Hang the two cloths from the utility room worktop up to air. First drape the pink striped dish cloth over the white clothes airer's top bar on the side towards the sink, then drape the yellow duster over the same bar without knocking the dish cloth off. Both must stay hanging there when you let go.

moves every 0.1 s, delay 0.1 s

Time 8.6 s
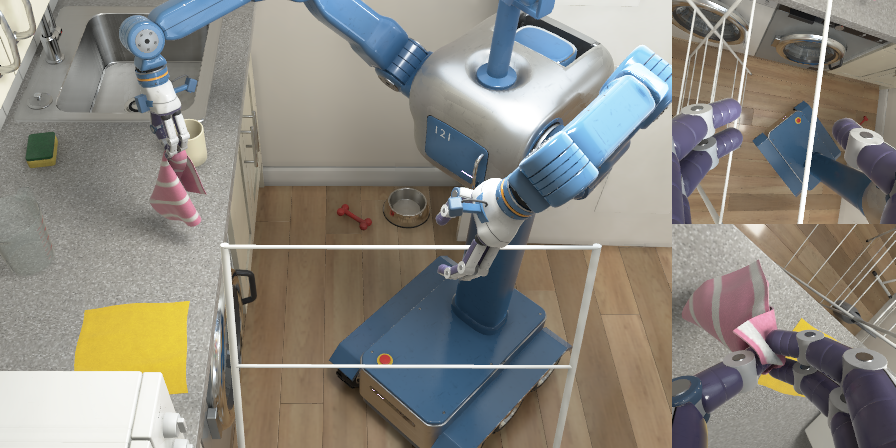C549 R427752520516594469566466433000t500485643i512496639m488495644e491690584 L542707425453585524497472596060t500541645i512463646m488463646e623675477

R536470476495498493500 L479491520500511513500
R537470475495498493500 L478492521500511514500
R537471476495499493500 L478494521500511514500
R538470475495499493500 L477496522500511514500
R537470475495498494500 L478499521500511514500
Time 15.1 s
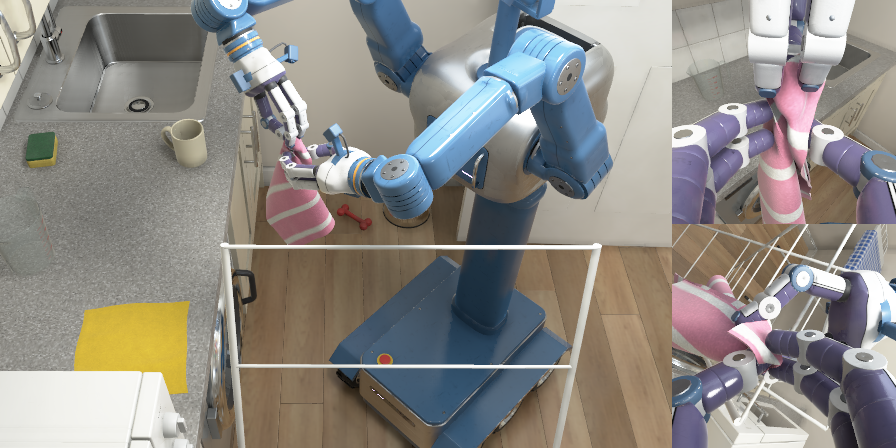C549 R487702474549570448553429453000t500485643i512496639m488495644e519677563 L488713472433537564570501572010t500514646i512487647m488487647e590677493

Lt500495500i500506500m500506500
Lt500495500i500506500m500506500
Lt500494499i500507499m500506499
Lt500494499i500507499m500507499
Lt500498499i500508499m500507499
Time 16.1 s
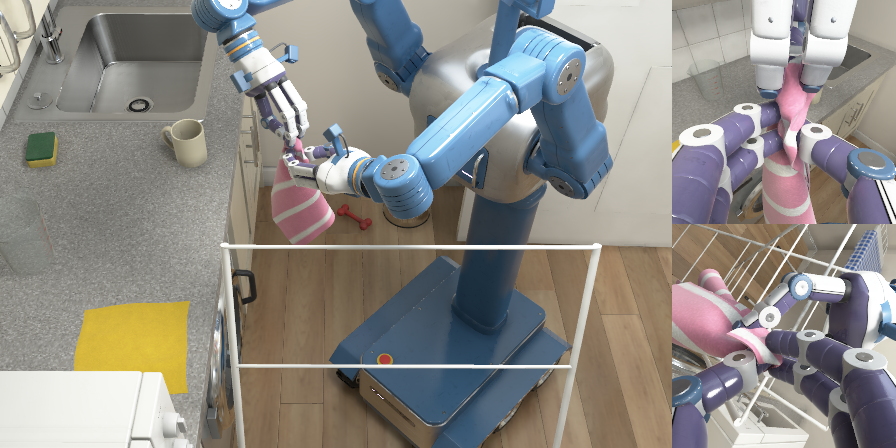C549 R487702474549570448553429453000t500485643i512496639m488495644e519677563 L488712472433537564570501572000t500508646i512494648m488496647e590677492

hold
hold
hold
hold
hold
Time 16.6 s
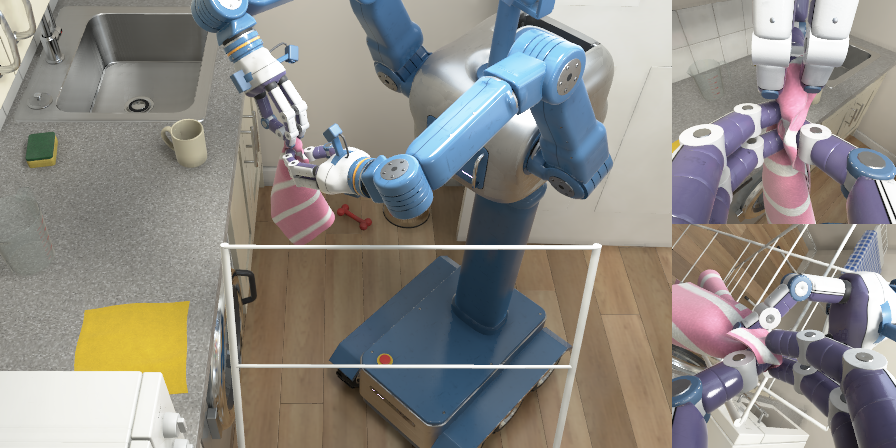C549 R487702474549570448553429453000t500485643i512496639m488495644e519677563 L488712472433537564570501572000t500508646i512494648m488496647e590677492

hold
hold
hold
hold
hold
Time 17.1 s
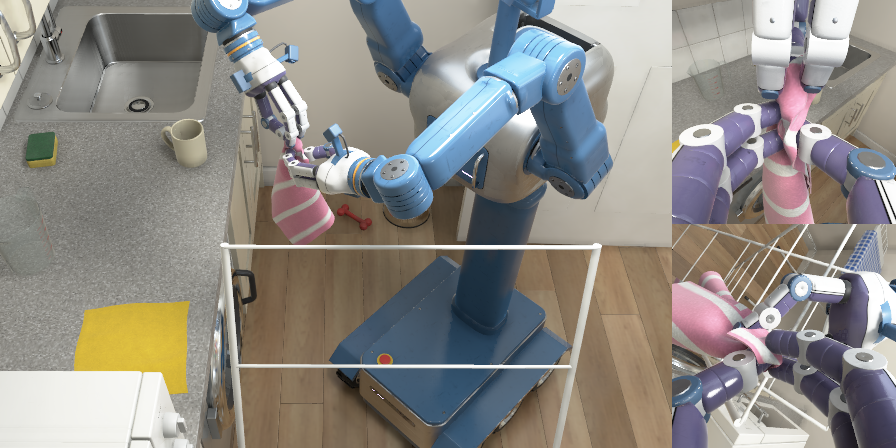C549 R487702474549570449553429453000t500485643i512496639m488495644e519677563 L488712472433537564570501572000t500508646i512494648m488496647e590677492

hold
hold
hold
hold
hold
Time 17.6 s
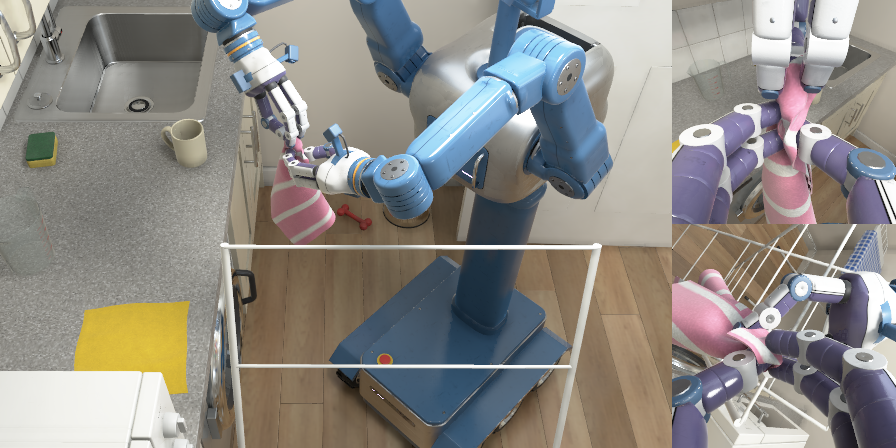C549 R487702474549570449553429453000t500485643i512496639m488495644e519677563 L488712472433537564570501572000t500508646i512494648m488496647e590677492

Rt500522488i500496498m500483490
Rt500509496i500510504m500501498
Rt500489501i500529507m500527503
Rt500479503i500537508m500533503
R502498502t500475503i500531504m500532502
Rt500478502m500523500 Li500527484
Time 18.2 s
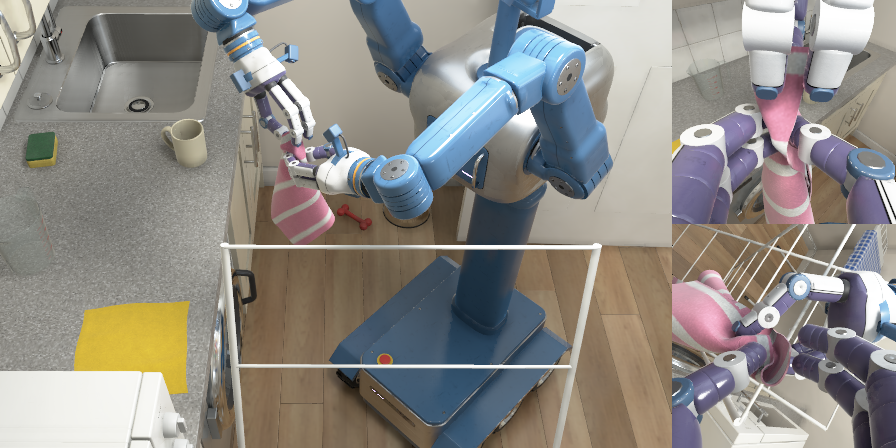C549 R487701474549570448553429453035t500473644i512528647m488523647e519677563 L488713472433538564570501572000t500508646i512495647m488496647e590678493

Rt500481501i500507500m500512500
Rt500485501
hold
Rt500496500
R498498505t500501500 L507499501
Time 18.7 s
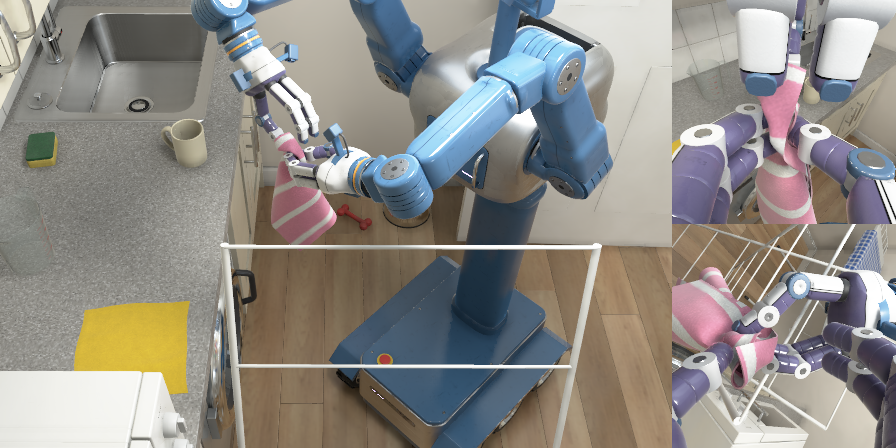C549 R487702474549571448553429453064t500454646i512535647m488535647e519677563 L488713472433538564570501572000t500508646i512495647m488496647e590677493

R488495510500501503500t500503500 L520498498500501500500
R477497515500502505500t500507500 L534497494500502499500
R468505516500503507500t500508500 L545497491500502499500
R465516513501503509500 L551497487500502499500
R464527509503502509500t500504500 L553498481500502499500
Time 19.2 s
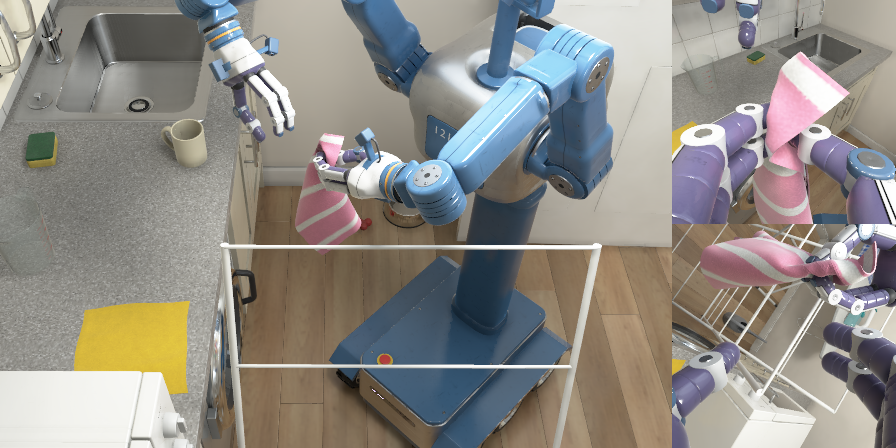C549 R473704480540575447558435451056t500462645i512535647m488535647e512679566 L506712468435538566571500570000t500508646i512495647m488496647e605673489

R465534505504502509500 L551500475499502499500
R466539502504502509500 L549502468499502499500
R466540502504502509500 L547502464500501499500
R467540503503502509500 L544503463
R468539504503502509500 L539503466
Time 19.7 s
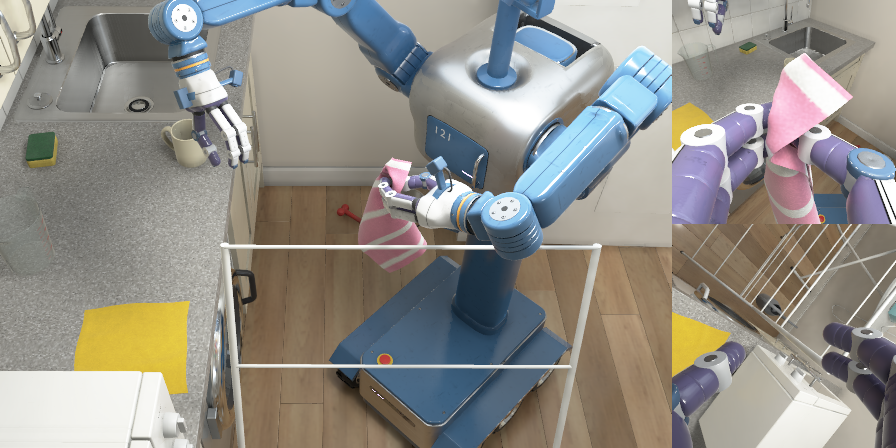C549 R453723480527584452566448446054t500464646i512535647m488535647e503685563 L530713451437537568573500568000t500508646i512495647m488496647e627677473

R467540505503502509500 L534503469
R468541504504502509500 L527504470500499500500
R469542503504502509500 L521506470500498500500
R472543503504502509500 L517509470
R476545504504501509500 L514512471499498500500
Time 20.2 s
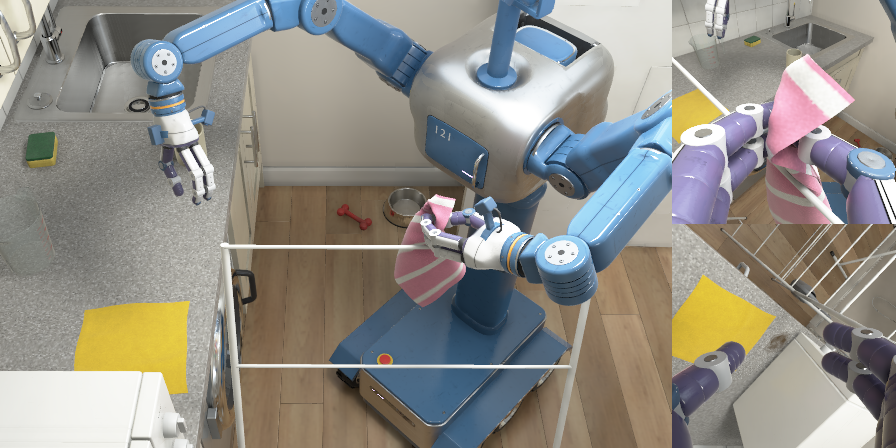C549 R435746481513590458571462441054t500464646i512535647m488535647e495693559 L542716434436537567572500569000t500508646i512495647m488496647e636685461

R479546504504501508500 L511517474
R481548503504501508500 L508524481500498499500
R485549503504501508500 L505529489
R490550503505501508500 L504528495500500499500
R496550502505500507500 L504521498
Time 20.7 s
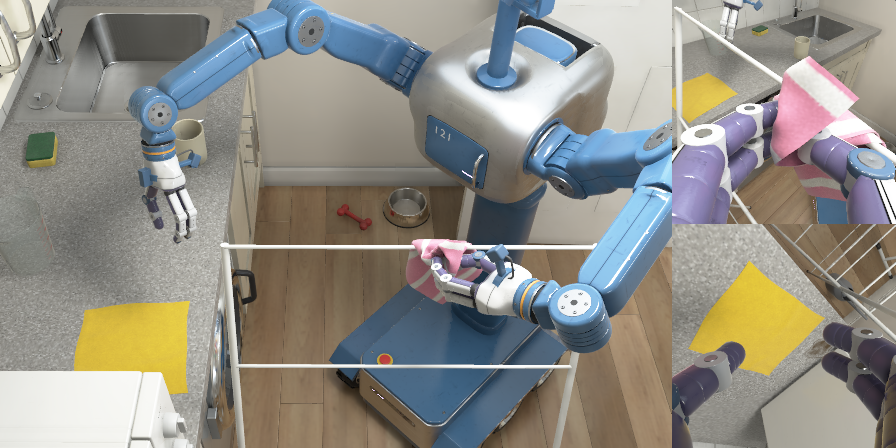C549 R424772481500594465575477438054t500464646i512535647m488535647e490700555 L545729425435537566571500570000t500508646i512495647m488496647e636691453

R500550502505500507500 L504510500
R502550503505500507500
R502544502504500506500 L503499502
R502538502503500505500
R502530502502500504500
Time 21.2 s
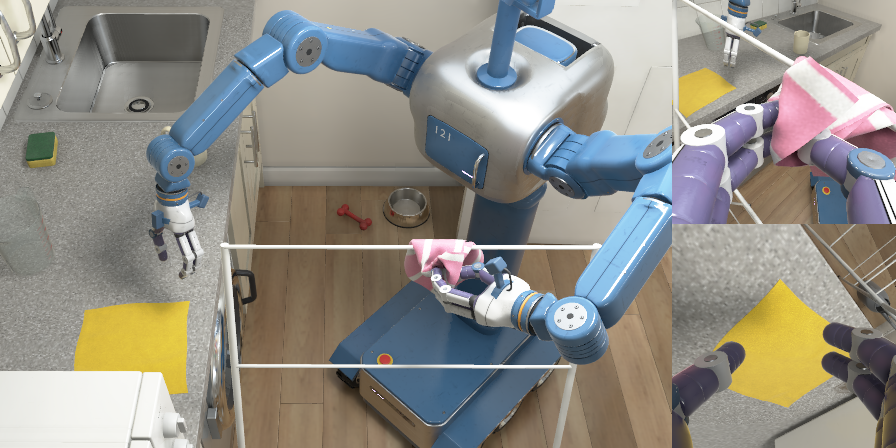C549 R423797481491596473577490437054t500464646i512535647m488535647e489707549 L545732425435538566571500570000t500508646i512495647m488496647e636692452

R503520503502500503500
R503509502501500502500
hold
hold
hold
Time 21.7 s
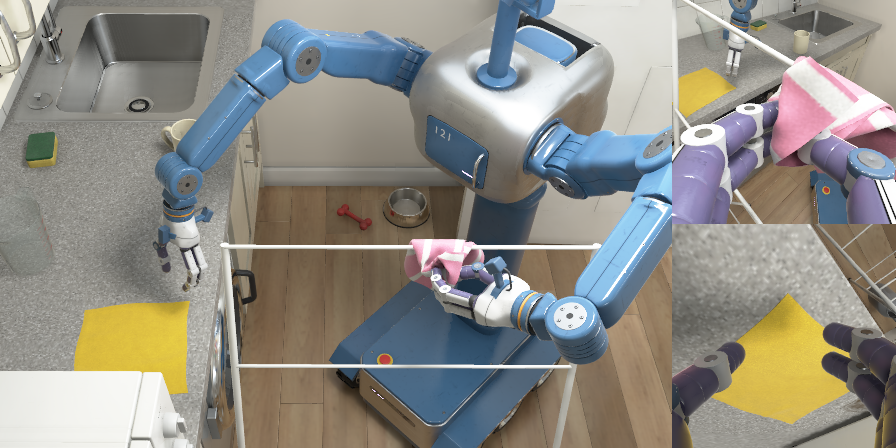C549 R423803481488596475577493437054t500464646i512535647m488535647e489709547 L545732425435538566571500570000t500508646i512495647m488496647e636692452

hold
hold
hold
hold
hold
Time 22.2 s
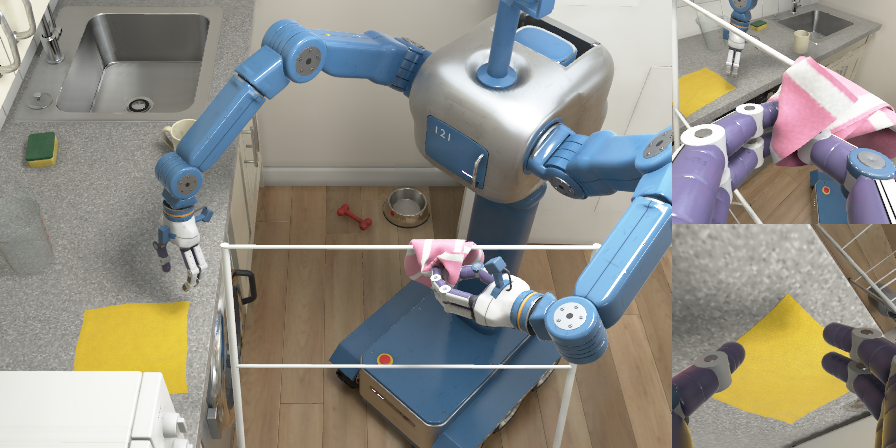C549 R423803481488596475577493437054t500464646i512535647m488535647e489709547 L545732425435538566571500570000t500508646i512495647m488496647e636692452

hold
hold
hold
hold
hold
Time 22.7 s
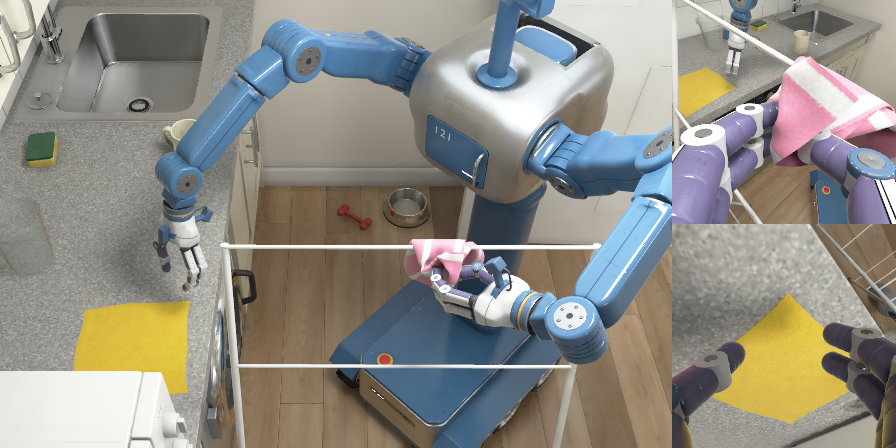C549 R423803481488596474577493437054t500464646i512535647m488535647e489709547 L545732425435538566571500570000t500508646i512495647m488496647e636692452

hold
hold
R497509497 Lt500469479i500525485m500525485
R494520492500501500500 L503500501t500483489i500511492m500511492
R494526491500502500500 Lt500508498i500488499m500488499
R497526493500502500500 L502501501t500523500i500477500m500477500
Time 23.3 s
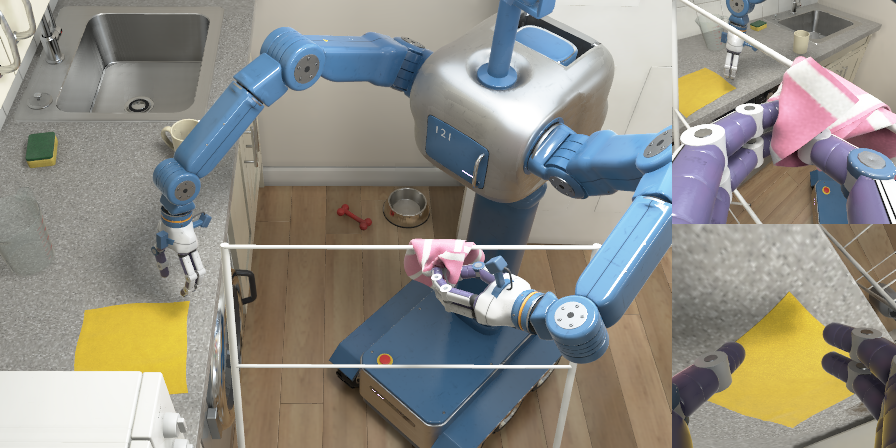C549 R421808479488596475577493436054t500464646i512535647m488535647e487717543 L545732425435538566571500570000t500508645i512495646m488494647e636692452

R499523495501501499500 Lt500526501i500473501m500473500
R500521497501501499500 L505499500i500480500m500480500
R502521500501501499500 L511499492500499500500t500508500i500491500m500491500
R505521502 L518498482500498500500t500501500i500498500m500498500
R508519503502501498500 L526494475500497501500
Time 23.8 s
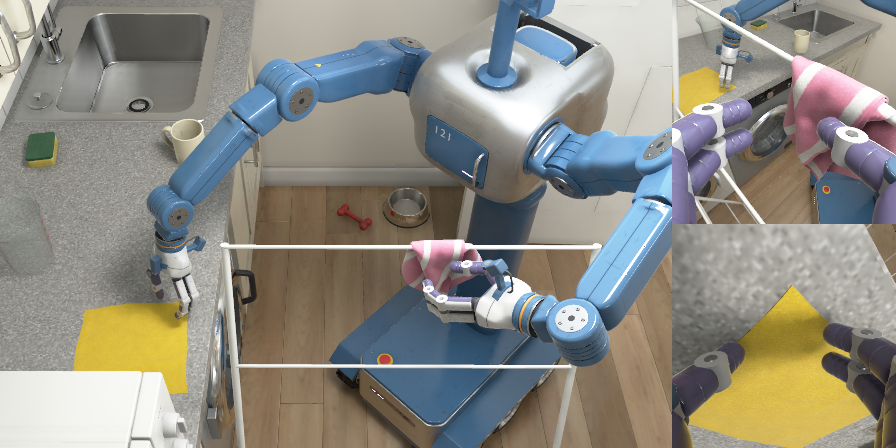C549 R417819474488596476575493435054t500464646i512535647m488535647e484729539 L547732422435538566571500571047t500533645i512469646m488469646e637694450

R510517506 L533489474i500501500m500501500
R512516510 L538484479499498501500
R514517513 L537480486
L530481491500499501500
L523484494
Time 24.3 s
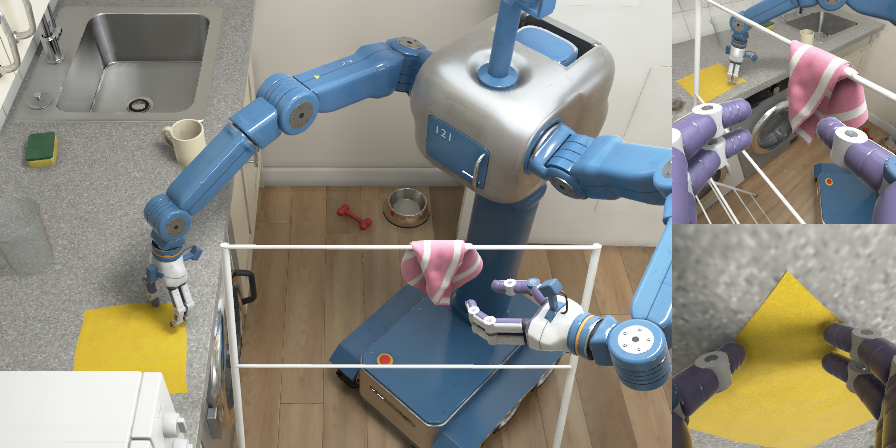C549 R415820471486596475575494434053t500464645i512535647m488535647e484734538 L563725410432537563569502573046t500532646i512469647m488469647e645699448

L513491498500499500500
hold
hold
hold
Rt500499501
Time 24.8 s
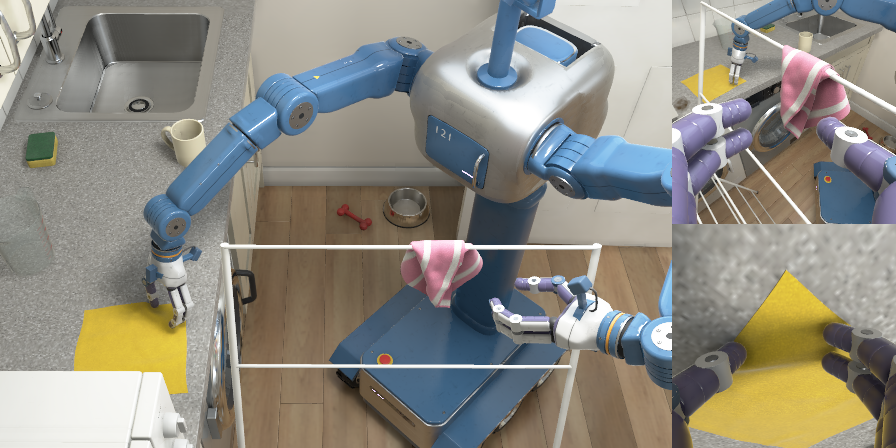C549 R415820471486596475575494434053t500465645i512535647m488535647e484734538 L567722408431537563568503573046t500532646i512469647m488469647e646700448

hold
Rt500498501 L501500502
hold
R517517515 L501500502
Rt500498500
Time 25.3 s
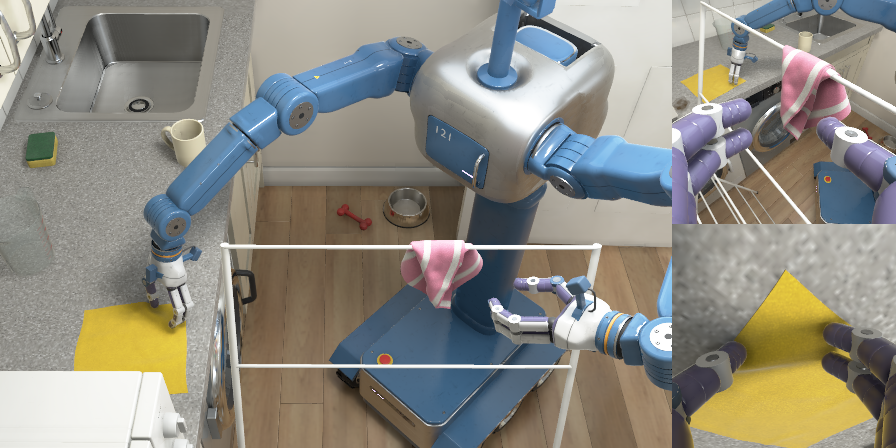C549 R415820471486596475575494434053t500464646i512535647m488535647e484733538 L567723408431537563568503573046t500532646i512469647m488469647e646700448

hold
hold
Rt500504500i500495500m500495500
Rt500505500
Ri500495500m500495500
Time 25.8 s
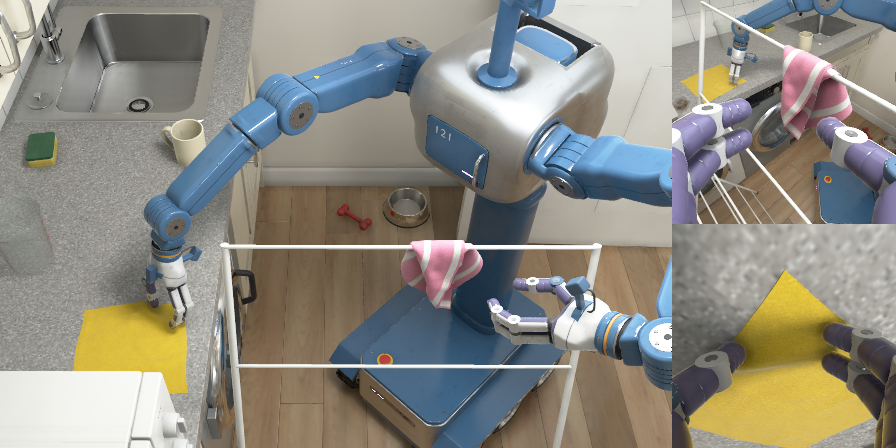C549 R415820471486596475575494434051t500465646i512533647m488533647e484733538 L567723408431537563568503573046t500532646i512469647m488469647e646700448

Rt500505500i500495500m500495500
Rt500505500i500495500m500495500
Rt500505500i500495500m500495500
Rt500505500i500495500m500495500
R518518515t500505500i500495500m500495500
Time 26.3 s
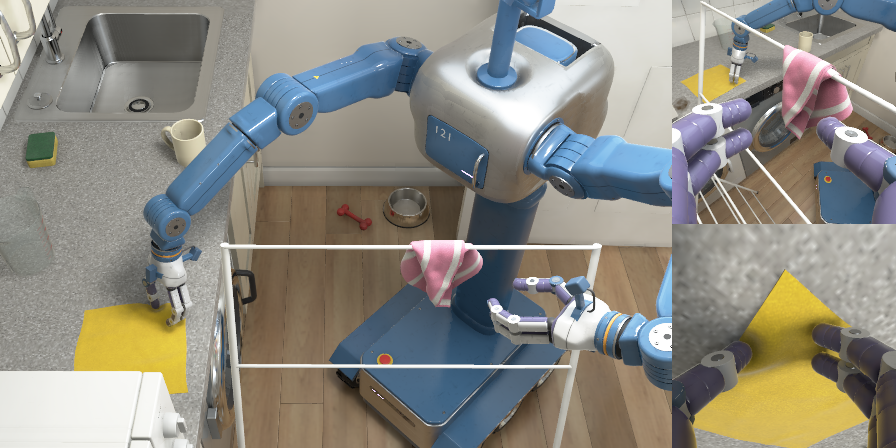C549 R415820471486596475575494434040t500469646i512526647m488526647e484733538 L567723408431537563568503573046t500532646i512469647m488469647e646700448

Rt500505500i500495500m500495500
Rt500506500i500495500m500495500
Rt500506500i500495500m500495500
Rt500506500i500494500m500495500
R516519515t500506500m500495500
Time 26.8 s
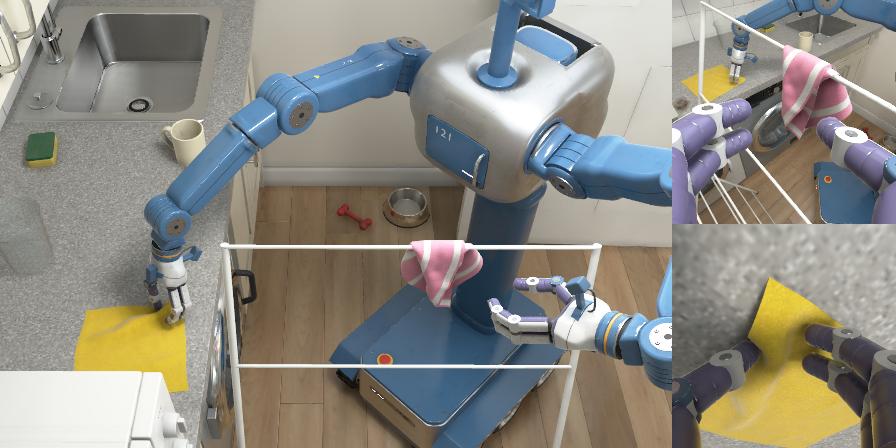C549 R415820471486596475575494434027t500476646i512522647m488519647e484733538 L567723408431537563568503573046t500532646i512469647m488469647e646700448

Rt500506500i500494500m500495500
R515518516t500506500m500495500
Rt500506500i500499500m500495500
Rt500506500m500495500
Rt500506500m500495500
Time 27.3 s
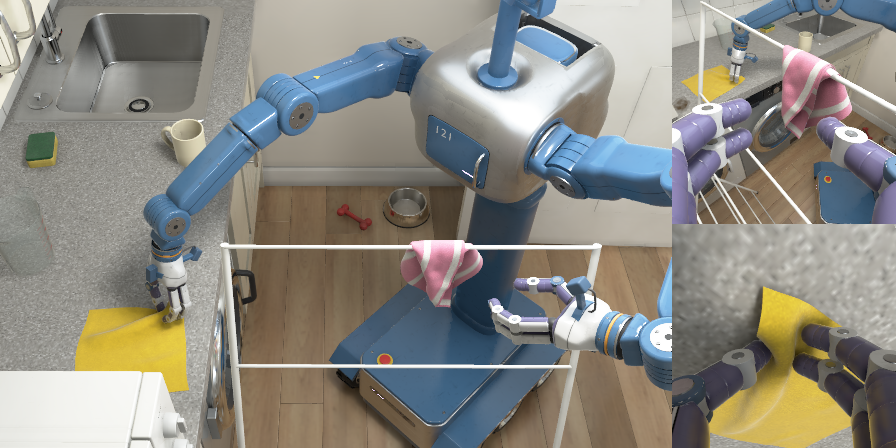C549 R415820471487596475575493434015t500484646i512520647m488512647e484734538 L567723408431537563568503573046t500532646i512469647m488469647e646700448

Rt500506500m500495500
Rt500506500m500494500
Rt500506500i500499500m500494500
Rt500506500m500494500
Rt500506500m500494500
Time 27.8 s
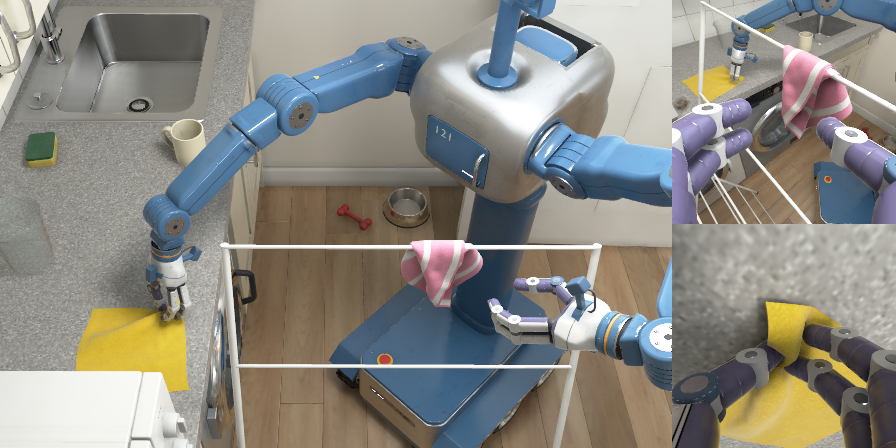C549 R415820471487596475575493434004t500492646i512521647m488506648e484734538 L567723408431537563568503573046t500532646i512469647m488469647e646700448

Rt500507497i500495499m500493497
Rt500520489i500484495m500482491
Rt500530480i500475490m500473484
Rt500532477i500475489m500470482
Ri500483492
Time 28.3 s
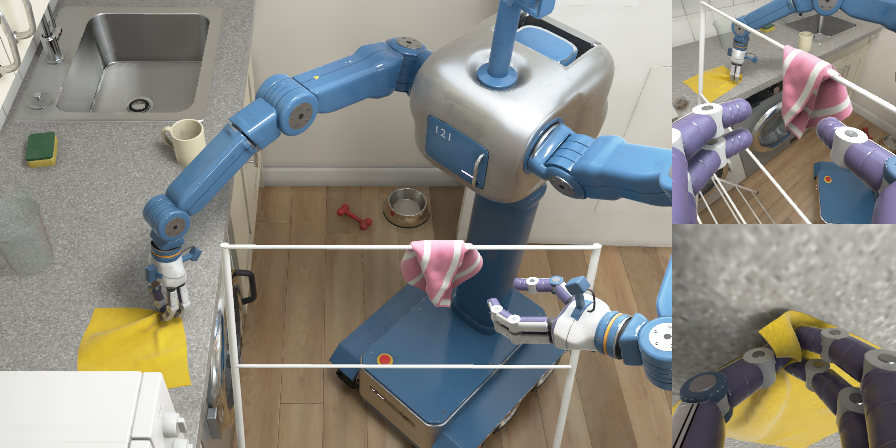C549 R415821471486596475575493434000t500497645i512510643m488506648e484734538 L567723408431537563568502573046t500532646i512469647m488469647e646700448

hold
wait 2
R516502513501503494500
R515490512498507491500
R513478511495510489500t500528481i500485494m500472484
R514473512493511488500t500523486i500490496m500476488
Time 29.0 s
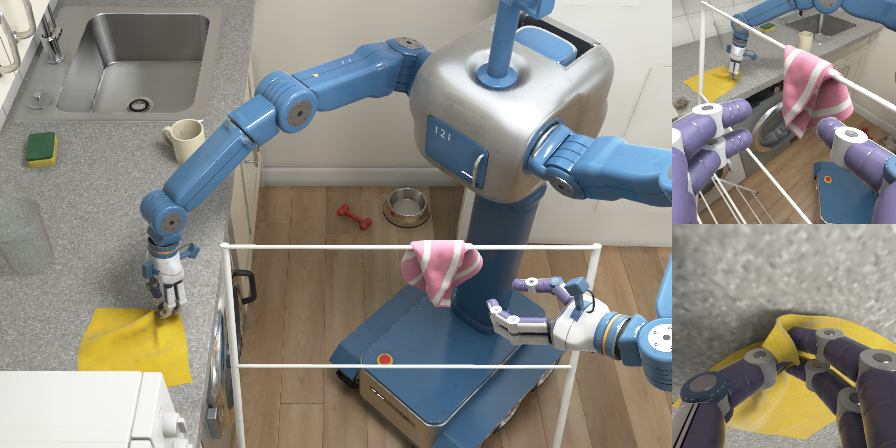C549 R414814470489595471570487430000t500497645i512509643m488506648e483730540 L566723408431537563568502573046t500532646i512469647m488469647e646700448

R513469511492512487500t500517490i500494498m500481491
R512467509491513487500t500515492i500497499m500483492
R512467507491513486500
R513468506491512486500
R514466504491512487500
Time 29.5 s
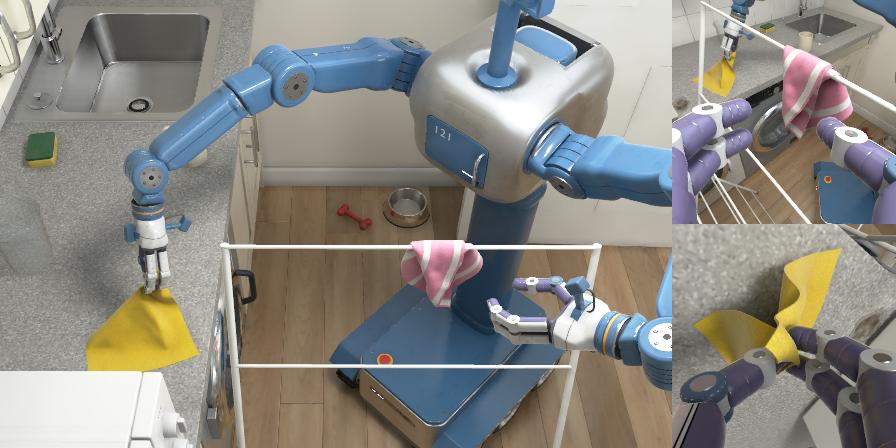C549 R413789468496588453549461422000t500497645i512510644m488506648e483719547 L567723408431537563568502573046t500532646i512469647m488469647e646700448

R515469503491512487500
R516467499490512487500
R517468496490511487500
R517467493490511487500
R518467491490512486500
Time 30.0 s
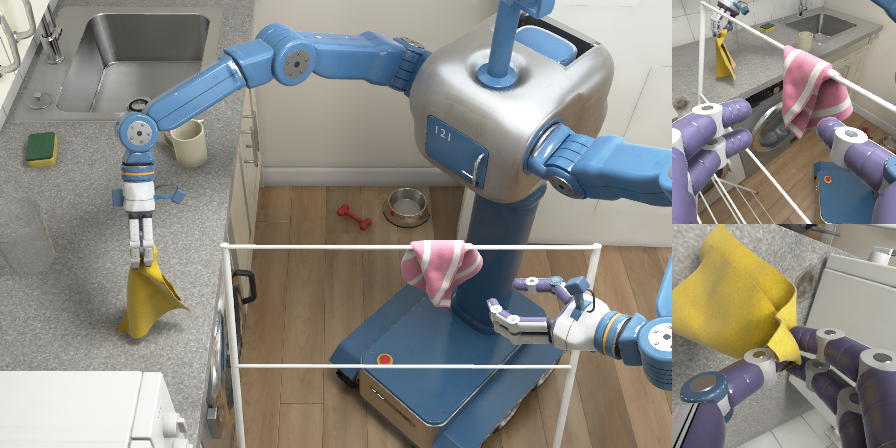C549 R414764463499577436523438425000t500497645i512510644m488506648e485711551 L567723408431537563568502573046t500532646i512469647m488469647e646700448

R520468489490512486500
R522468487490511487500
R523469484489511487500
R523470483489511487500
R523469481489511487500
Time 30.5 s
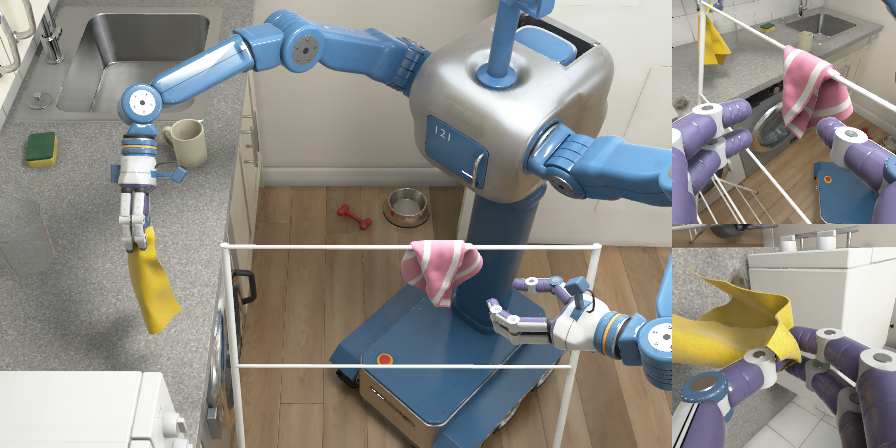C549 R420741452498562421493421438000t500497645i512510644m488506648e490704551 L567723408431537563568502573046t500532646i512469647m488469647e646700448

R522469481490510487500
R522466480489510487500
R522468481489510488500t500516491i500495498m500481491
R523466481488511488500m500482491
R525465481488511487500t500515492i500496499m500483492
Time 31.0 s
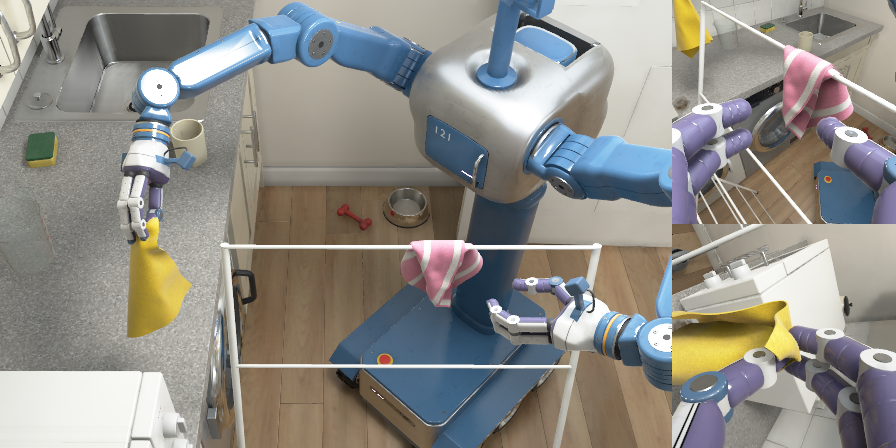C549 R428719439493545411466415459000t500497645i512510644m488506648e497699548 L566723408431537563568502573046t500532646i512469647m488469647e646700448

R530465480489509487500t500516491i500495498m500481491
R535465479489507486500t500515492i500496499m500483492
R541470482492505486500t500518490i500494498m500480490
R549475484495503485500t500515492i500496499m500483492
R555481487498500486500
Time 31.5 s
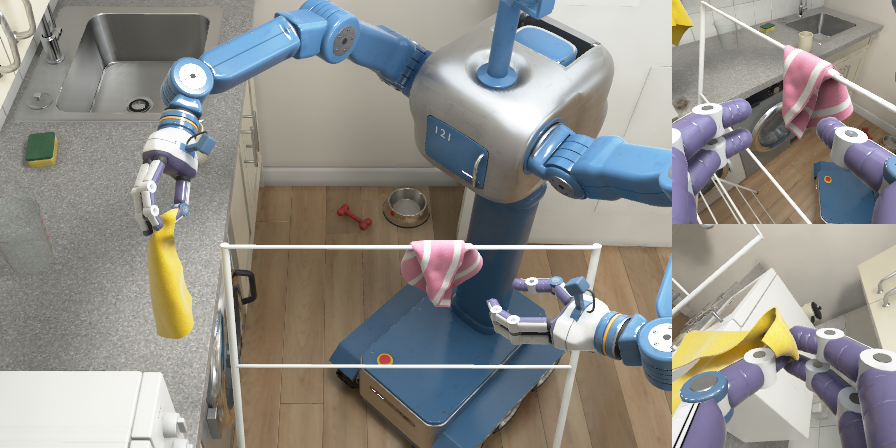C549 R443700426490532406441422480000t500497645i512510644m488506649e509693543 L566723408432537563568502573046t500532646i512469647m488469647e646700448

R557489490501498486500m500482492
R553496496503498486500
R548500500504498487500
R540502504504497490500
R531502506503497493500
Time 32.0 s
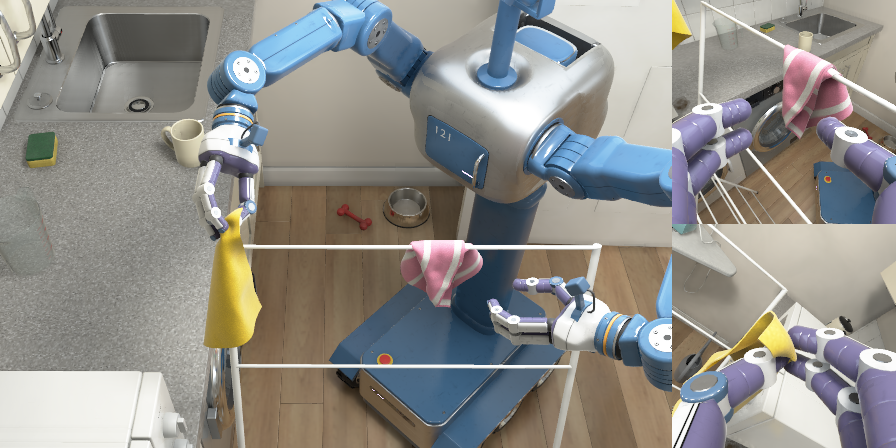C549 R468695420499536407424439477000t500497645i512510644m488506649e522688542 L567723408432537563568502573046t500532646i512469647m488469647e646700448

R519502506502498496500
hold
hold
R503501504
hold
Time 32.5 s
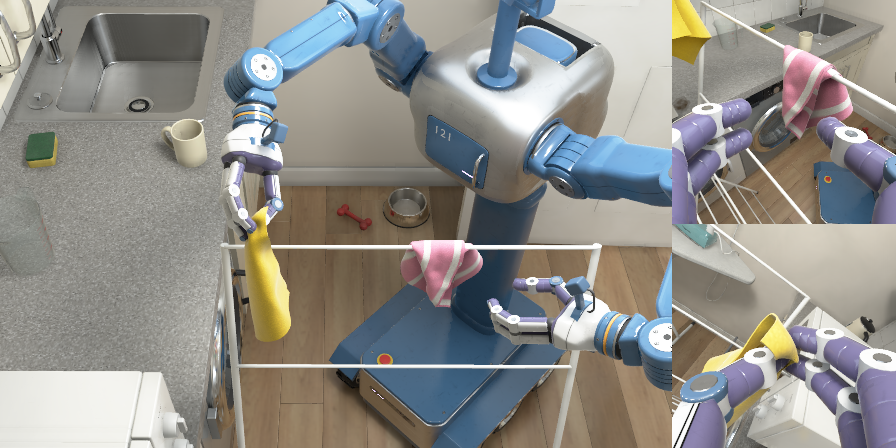C549 R474696421503539408422443474000t500497645i512510644m488506649e524687542 L567723408431537563568502573046t500532646i512469647m488469647e646700448

hold
hold
hold
hold
hold
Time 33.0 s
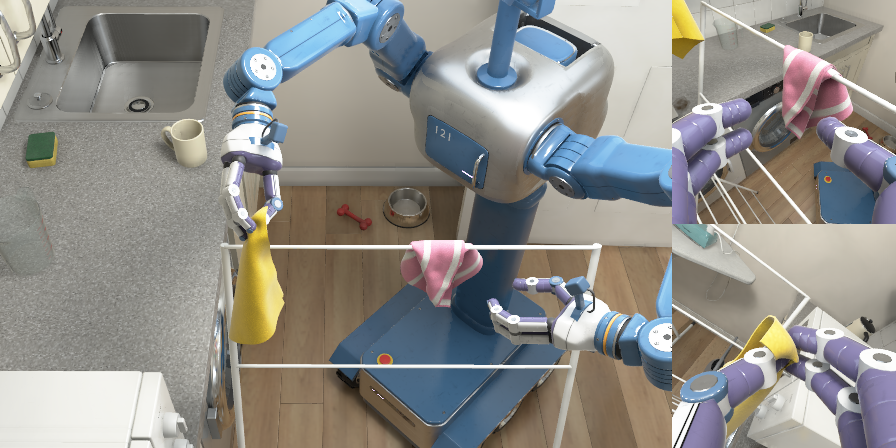C549 R474696421503539408422443474000t500497645i512510644m488506649e524686542 L567723408431537563568502573046t500532646i512469647m488469647e646700448

hold
hold
hold
hold
hold
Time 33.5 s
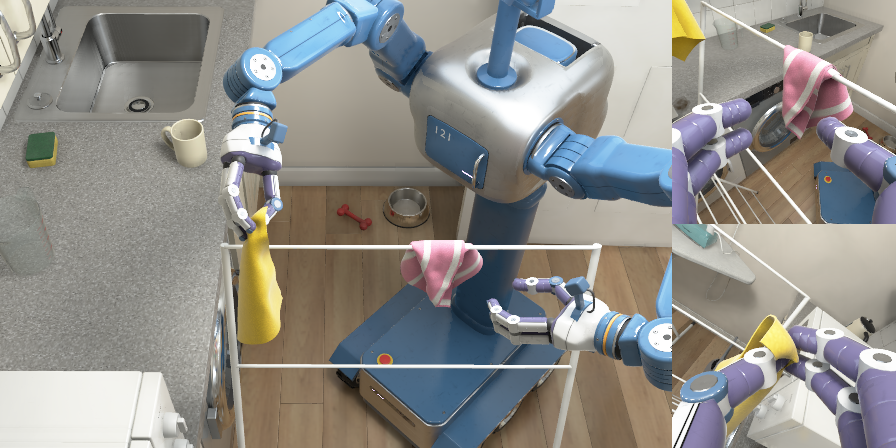C549 R474696421503539408422443474000t500497645i512510644m488506649e524686542 L567723408431537563568502573046t500532646i512469647m488469647e646700448

R510502510501500496500
R516504516503499493500
R520505521504498492500
R520506523505498492500
R521508526506498490500
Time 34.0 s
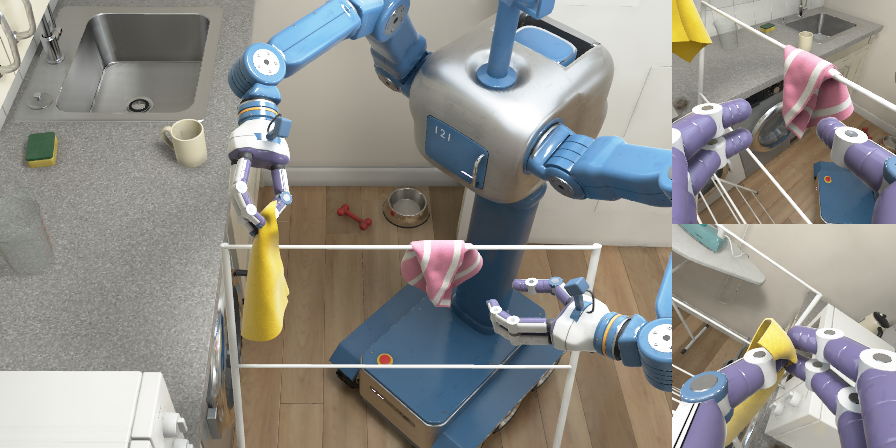C549 R479698426508542410417452471000t500497645i512510644m488506649e529682547 L567723408432537563568502573046t500532646i512469647m488469647e646700448

R521511529506498489500t500518490i500493498m500480490
R519512531507498489500t500521487i500491496m500477488
R518513533507498489500t500524485i500488495m500475486
R516514534507498488500t500527482i500486493m500472484
R513515534507498488500t500529479i500484492m500470482
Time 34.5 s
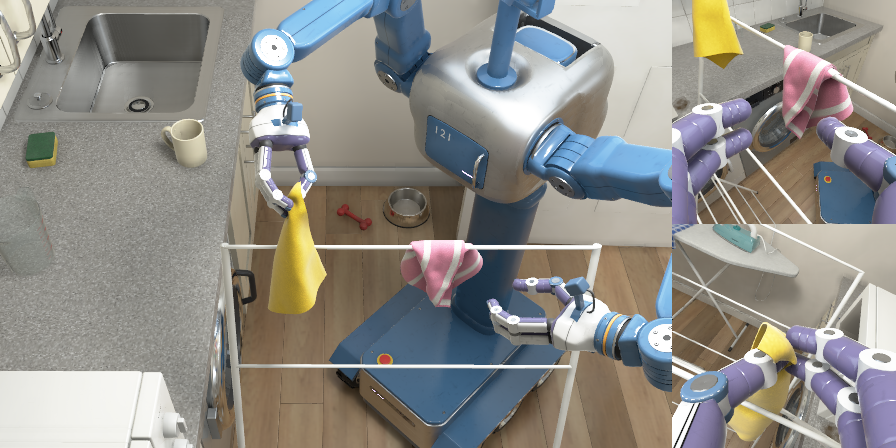C549 R488704441519549415410473465000t500498645i512509644m488506649e536676557 L567723408432537563568502573046t500532646i512469647m488469647e646700448

R510518533507498489500t500530478i500483491m500469481
R509520531507499490500i500483492
R508524527506499492500
R507527523505498494500
R505528517504498496500t500528480i500485493m500471483
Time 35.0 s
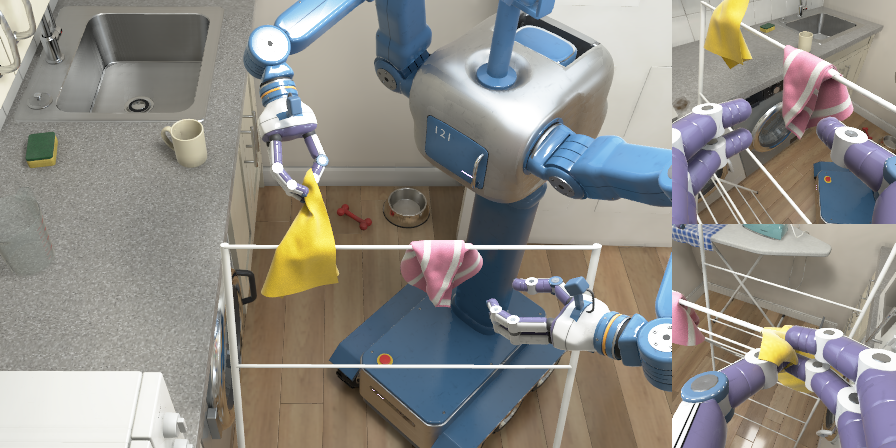C549 R492715457529553421408493461000t500498645i512509643m488506649e536673565 L567723408432537563568502573046t500532646i512469647m488469647e646700448

R504526513504499498500t500523486i500490496m500475487
R503522509503499499500t500517490i500494498m500480490
R504517508502499499500t500515492i500496499m500482491
R504515507502500499500
R503513506502500500500t500515492
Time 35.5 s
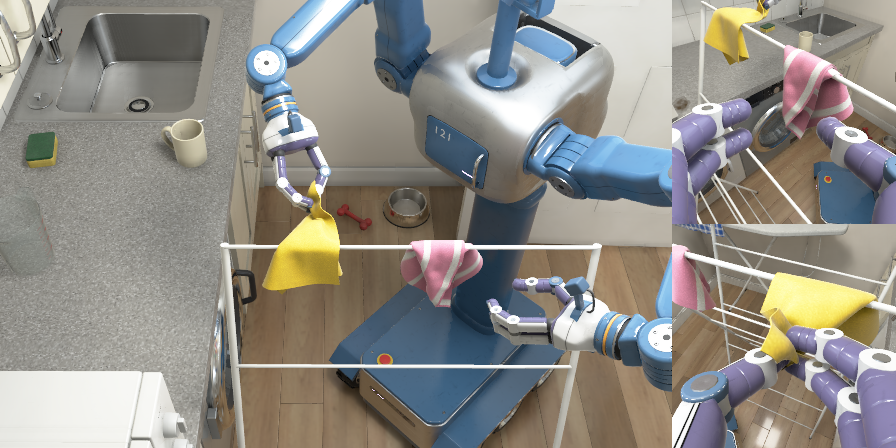C549 R494728462533556424409499459000t500498645i512510644m488506649e535673565 L567723408431537563568502573046t500532646i512469647m488469647e646700448

R502508504
hold
hold
hold
hold
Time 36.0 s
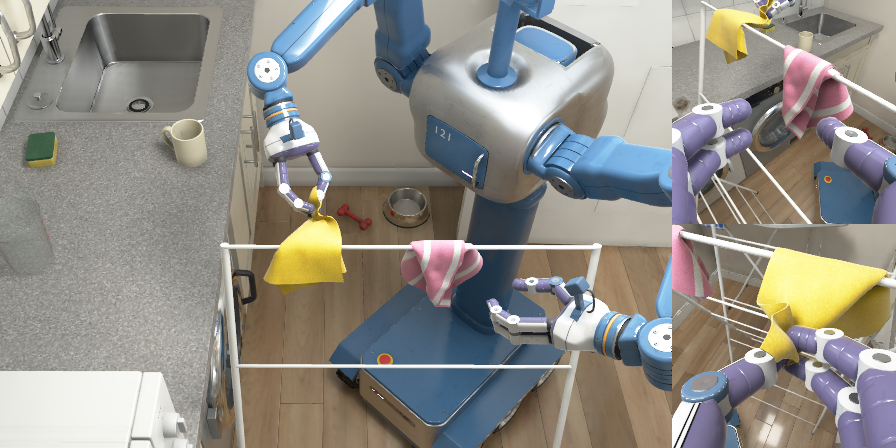C549 R494731463533557425409499459000t500497645i512510644m488506649e534673565 L567723408431537563568502573046t500532646i512469647m488469647e646700448

hold
R503499502
hold
hold
hold
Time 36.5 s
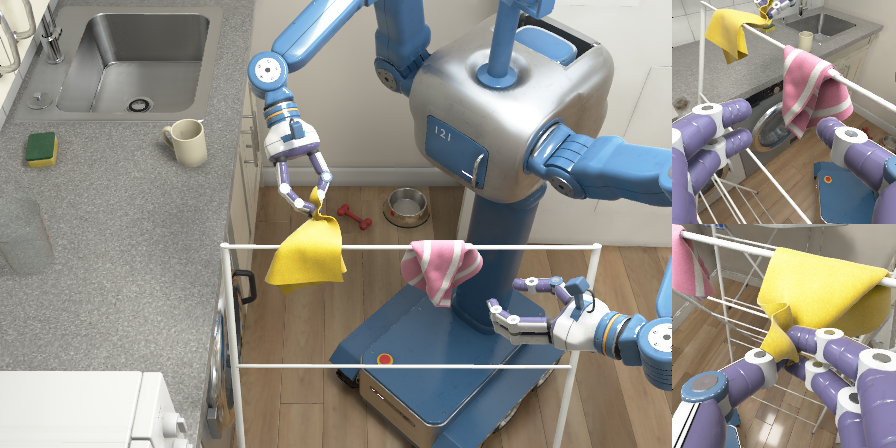C549 R494731463533557425409499459000t500497645i512510644m488506649e535673565 L567723408431537563568502573046t500532646i512469647m488469647e646700448

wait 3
Rm500482491
Rt500507495i500500499m500489494
Rt500489500i500510502m500507498
Rt500474501i500519503m500521498
Rt500471501i500520502m500524498
Rt500478500i500514501m500520499
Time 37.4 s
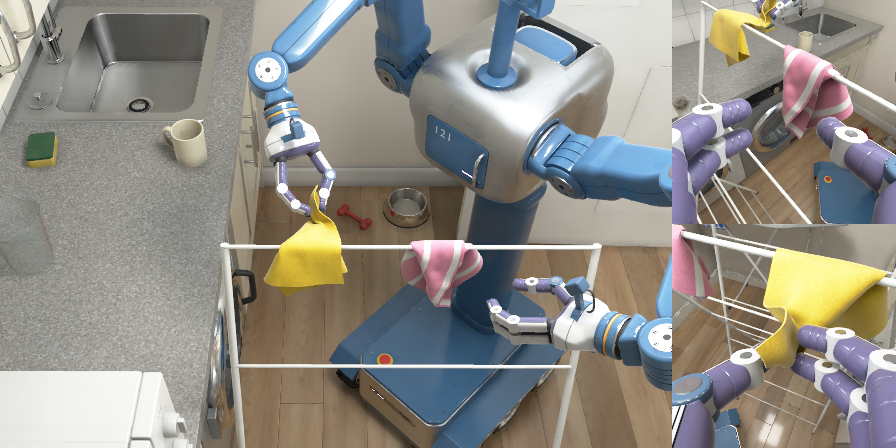C549 R494731463533557425409499459028t500478646i512524646m488521647e535673565 L567723408431537563568502573046t500532646i512469647m488469647e646700448

Rt500490500m500510500
Rt500497500i500502500
hold
hold
R502500502
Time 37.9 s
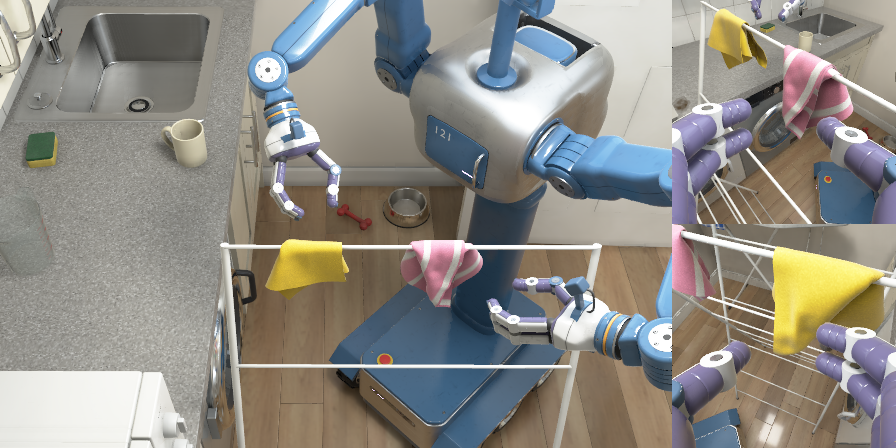C549 R494731463533557425409499459046t500468646i512531646m488531647e535673565 L567723408431537563568502573046t500532646i512469647m488469647e646700448

hold
R501500502
R496499509
R489499519500499499500
R480495527
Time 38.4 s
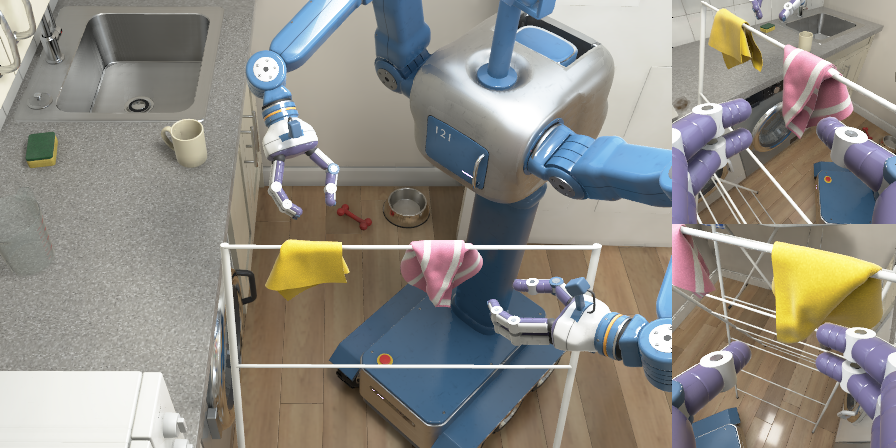C549 R492731466534557425409500459046t500468645i512531646m488531647e531672568 L567723408431537563568502573046t500532646i512469647m488469647e646700448

R472491531499499499500
R468484528498500500500
R468481521498501501500
R472480515498501501500
R479484510499501501500
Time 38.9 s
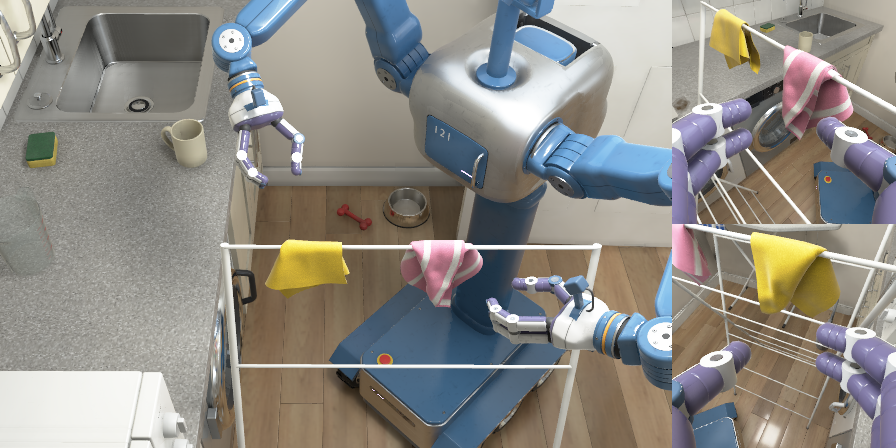C549 R476724478534554423409499458046t500468645i512531646m488531647e517674583 L566723408431537563568502573046t500532646i512469647m488469647e646700448

R488489506499501501500
hold
hold
hold
hold
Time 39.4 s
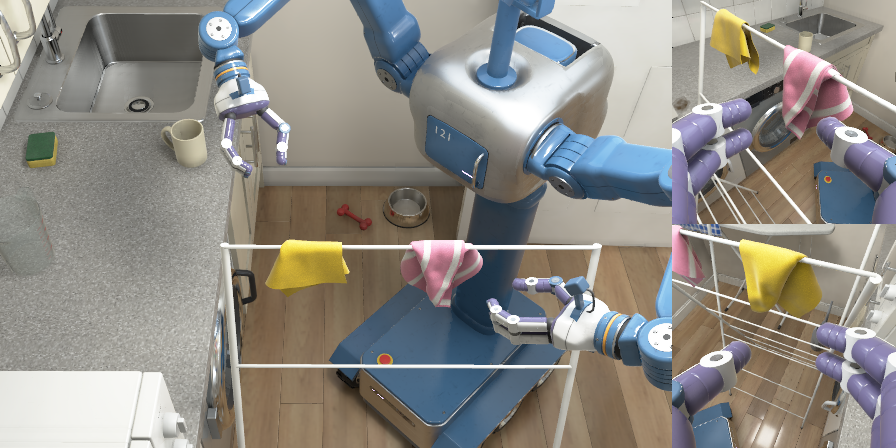C549 R472721480533553422409498459046t500468645i512531646m488531647e515675584 L567723408431537563568502573046t500532646i512469647m488469647e646700448

hold
hold
hold
hold
hold
